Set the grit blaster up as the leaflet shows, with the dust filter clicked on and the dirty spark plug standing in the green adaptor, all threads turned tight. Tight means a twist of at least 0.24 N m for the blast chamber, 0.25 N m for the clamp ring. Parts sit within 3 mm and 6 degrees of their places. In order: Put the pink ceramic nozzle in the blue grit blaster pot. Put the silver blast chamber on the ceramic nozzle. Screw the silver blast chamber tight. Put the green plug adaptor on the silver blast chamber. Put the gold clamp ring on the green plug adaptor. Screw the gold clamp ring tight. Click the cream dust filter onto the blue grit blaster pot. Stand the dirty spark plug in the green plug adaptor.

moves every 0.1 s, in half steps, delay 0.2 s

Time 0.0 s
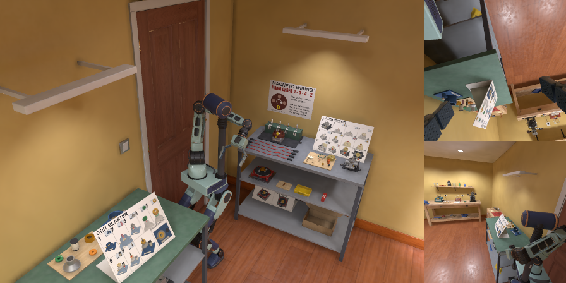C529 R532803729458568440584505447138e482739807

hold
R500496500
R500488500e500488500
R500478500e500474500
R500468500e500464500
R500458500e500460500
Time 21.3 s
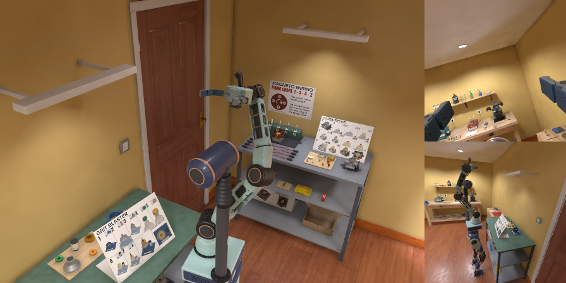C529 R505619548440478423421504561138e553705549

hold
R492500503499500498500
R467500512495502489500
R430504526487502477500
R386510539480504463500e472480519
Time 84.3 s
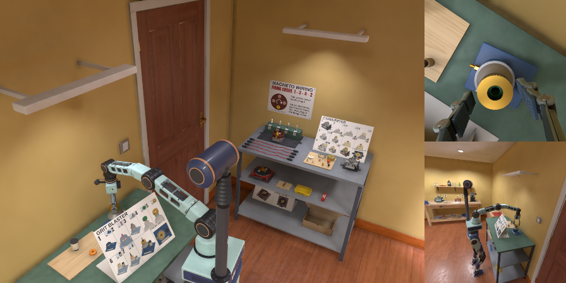C529 R358836656498600502464498593075e430750605

R500500500502396499500
R498500501502394499500
R500500500503394498500
R501500497503394498500
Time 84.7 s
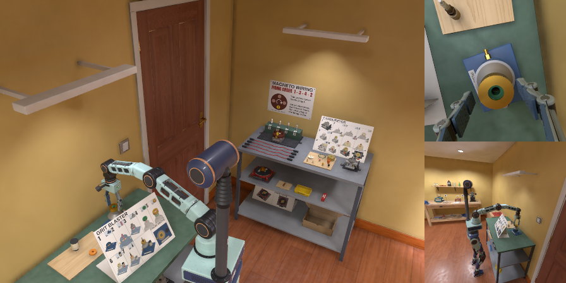C529 R358836656498600501408498538075e431750607

R500500500503394498500
R499500503502400499500
R500500500502430499500
R502500499502462499500
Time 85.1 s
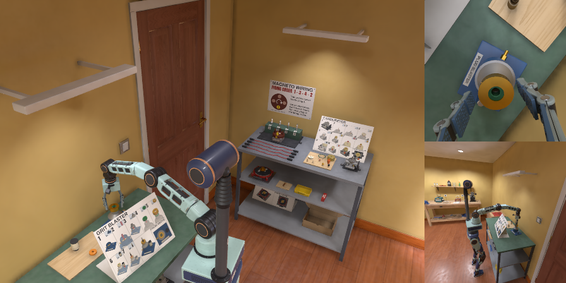C529 R358836656499600502409500459075e433750609

R500500500500476500500
R500500500500478500500
R500502500500478500500
R500502500500480500500e505508511
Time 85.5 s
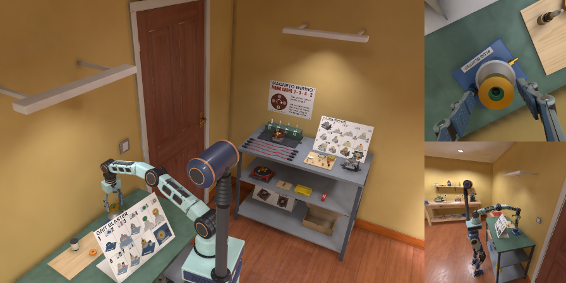C529 R358836656498600502431500428075e433751610

R502504499499480498500e514518524
R502502499499478498500e522526536
R500500500502478499500e527532540
R499498503503484501500e522530533
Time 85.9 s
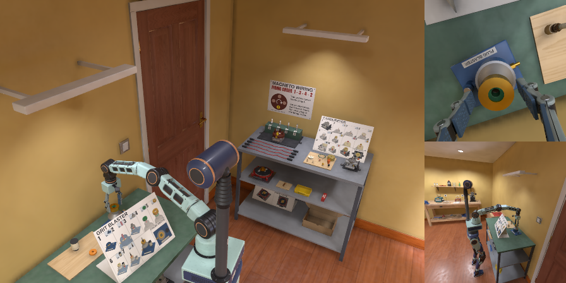C529 R358837655499600501444500417075e435752612

hold
R499498503
hold
hold
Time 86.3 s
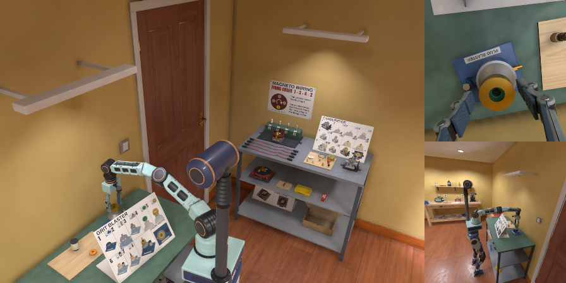C529 R358836656499600502454501411075e439758619

R498502497500500500497
R495502496500500500460
R496502498500500500460
R499500498500500500460
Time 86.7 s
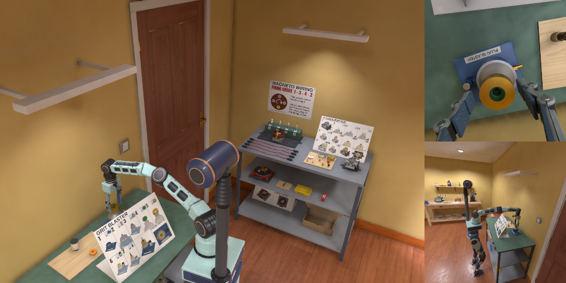C529 R358836656498600502454501411075e439758619

R500500500500500500460
R500500500500500500490
R500500500500500500490
R500500500500500500490
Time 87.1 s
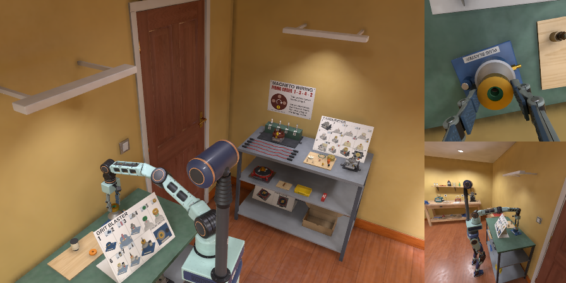C529 R357836655498600502454501411057e438758618

R500502500
R500504500500502500500
R500504500498516501500
R500504500498536501500
R500504500498568501500
R500504500497596502500
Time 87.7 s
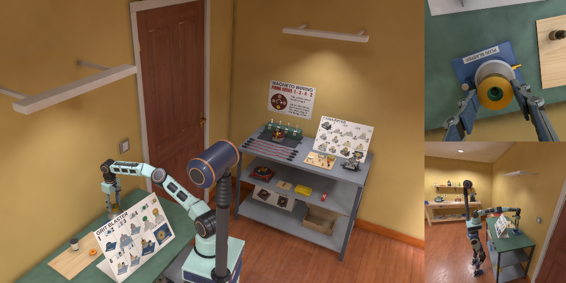C529 R357836656498600502450501413057e438758618

R500504500497608502500e499500498
R500504500495610503500
R500504500496610505500
R499504498496610505500
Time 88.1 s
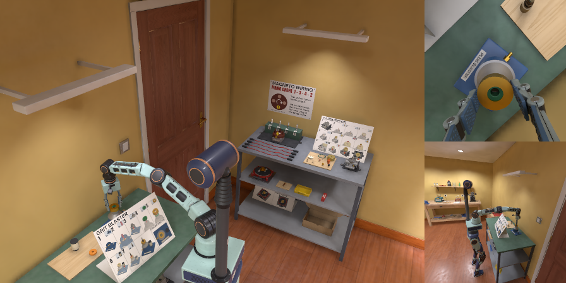C529 R357836655499600503408500461057e437758617

R497502499496610505500
R498502501497612507500
R498502501499610506500e508488504
R498502501499610506500
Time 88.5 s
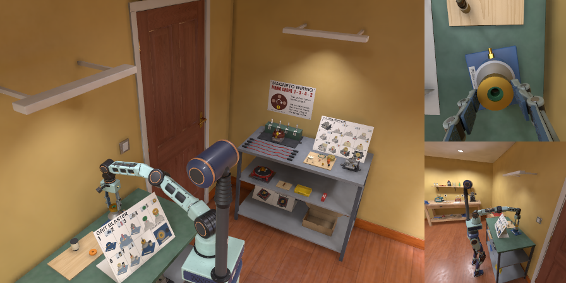C529 R357837656500600501409499542057e436757615

R497502499501610504500
R497502499499610503500
R497502499499608503500
R497502499499610503500
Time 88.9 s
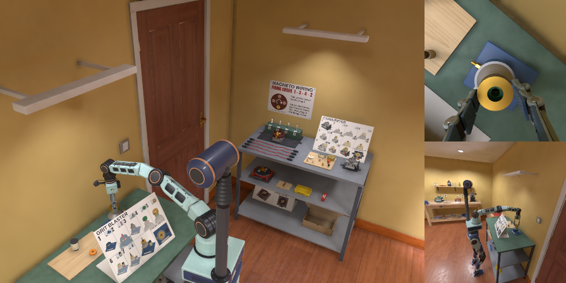C529 R357837656499600501471499596057e436756615

R497502499498608504500e500494500
R497502499498610504500
R497502499496608505500
R497500499495608503500
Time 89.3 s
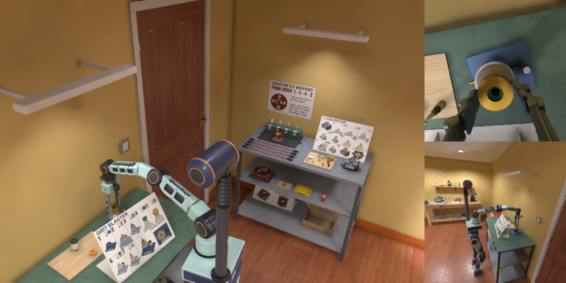C529 R357837656499600502552499585057e435754613

R497500499496610505500
R497500499496608505500
R497500499497608507500
R497500499497610507500
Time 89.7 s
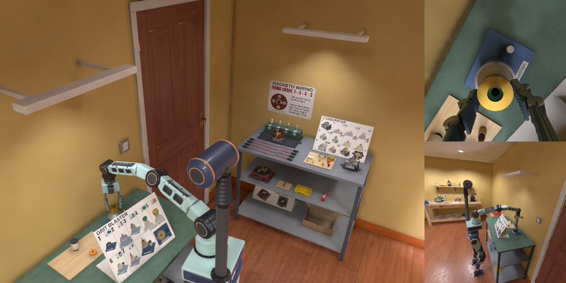C529 R358837656500600503598499519057e433754611

R497500499497608507500e510486500
R497500499498610508500
R497500499500608507500
R497500499501610504500
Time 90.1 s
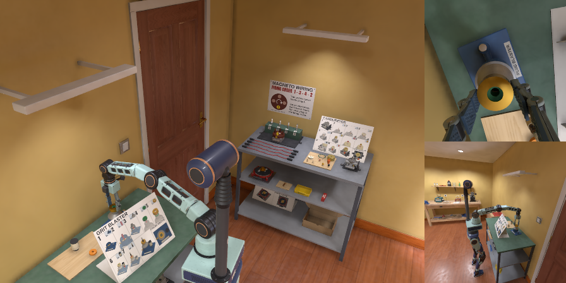C529 R358837656501600501580500440057e432755610

R497498499501608504500
R497498499501604504500
R497498499499576503500
R497498499499544503500
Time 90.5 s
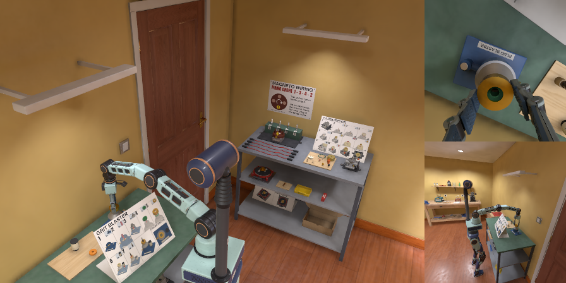C529 R358837656499600501520501402057e432753609

R496498498501530502500
R498500497498528501500
R498500497498526501500e492498488
R498502497498526501500e480500470
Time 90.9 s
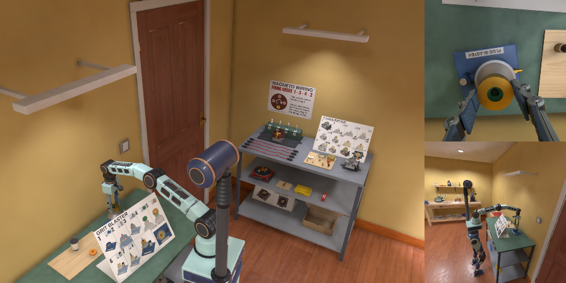C529 R358837656499600502467501406057e431752607

R499502496498528501500e467504459
R498500497498524501500e470510460
R495498496
hold
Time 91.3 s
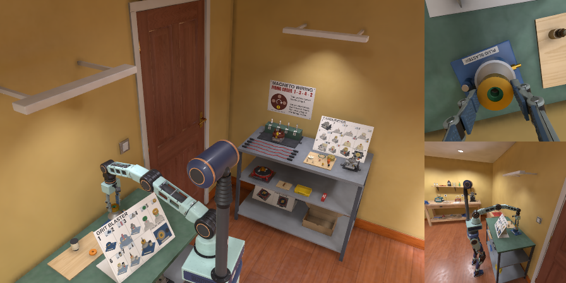C529 R358837656499600502447501415057e427752601

hold
R496498498498500501515
hold
hold
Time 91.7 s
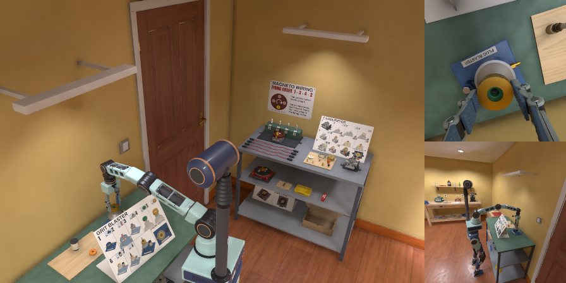C529 R358837656499600502443501418057e425753599

hold
R503502501
hold
R500500500500492500500
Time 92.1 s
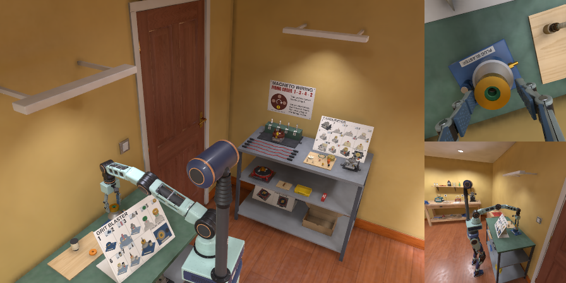C529 R357837655499600502443501418072e425753599

R500500500500478500500
R501500502502456499500
R501500502502424499500
R500500500502402499500
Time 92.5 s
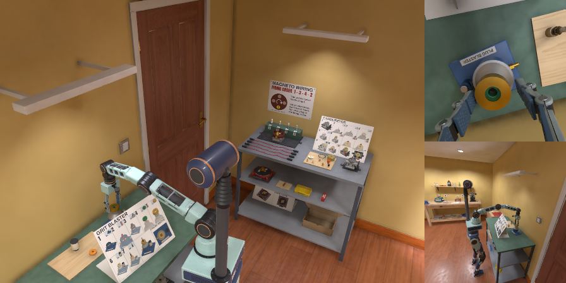C529 R357837655499600501450500414072e425753599

R500500500503394498500
R500498500503392498500
R500498500502392499500
R500500500502394499500
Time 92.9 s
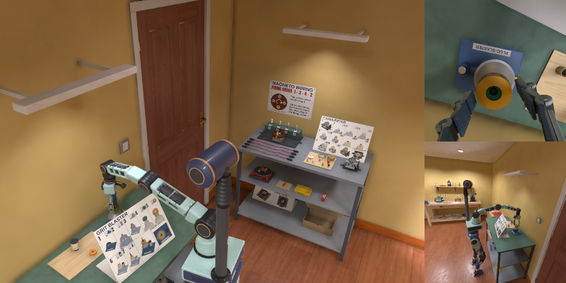C529 R357837655499600502515502401072e426752600

R500500500502394499500
R500500500502396499500
R501500502503394498500
R500500500503396498500
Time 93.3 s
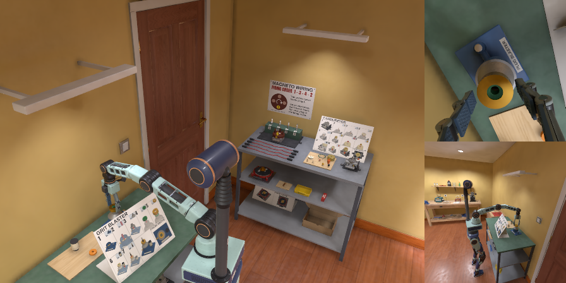C529 R357837655499600501583502444072e428752602

R500500500502392499500
R501500502502394499500
R500500500503394498500
R499500498503394498500
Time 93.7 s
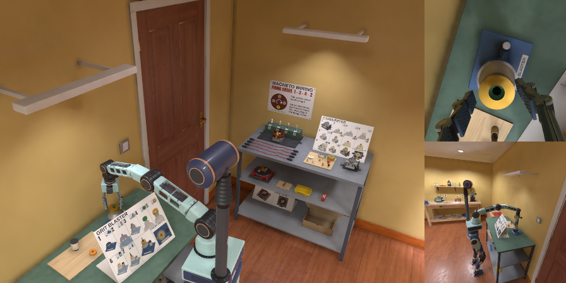C529 R357837655498600501598501521072e429751604

R500500500503394498500
R503502501503394498500
R502500499502394499500
R500500500502396499500
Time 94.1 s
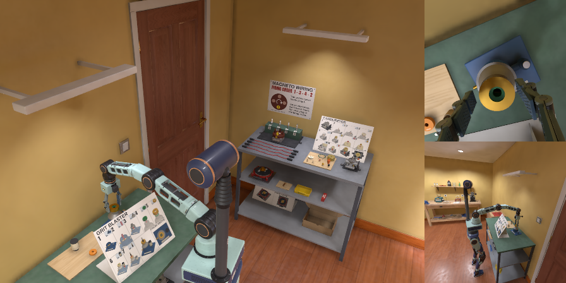C529 R357837656498600502551499586072e430751606

R499500503503394498500
R500500500503392498500
R500500500503394498500
R500500500503394498500
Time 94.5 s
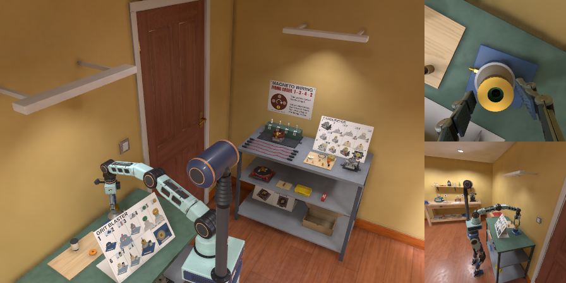C529 R357837656498600502472498596072e432751608

R500502500503394498500
R500500500503394498500
R500500500502394499500
R500500500501394497500
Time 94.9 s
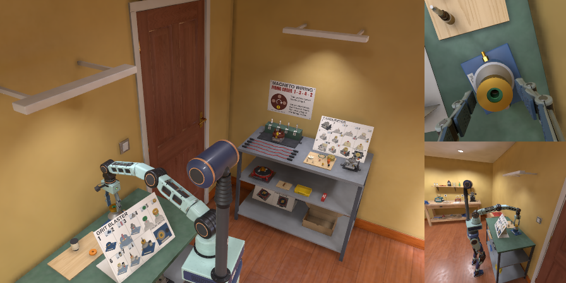C529 R357837656498600502411498545072e433752609

R500500500503396498500
R500500500503394498500
R501500502503394498500
R500500500502410499500
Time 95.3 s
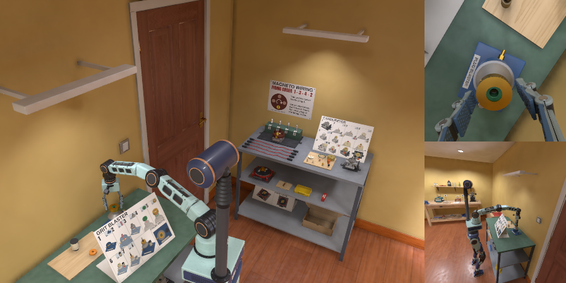C529 R357837655498600501406499466072e434753611

R500500500500452500500
R500500500500488500500
hold
R499500498500500500460
